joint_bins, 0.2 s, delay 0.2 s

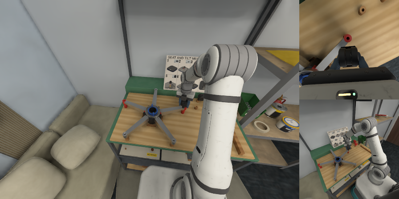R joints -2 29 104 -8 50 30, 572 -11 154, -5 -11 -99, -39 -91 12, 45. Torso joints 497. Base. Camera 5 161 737, 71 10 -70, 14 -99 0

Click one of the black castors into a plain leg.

113 119 142 140 125 69 83 128 128 128 128
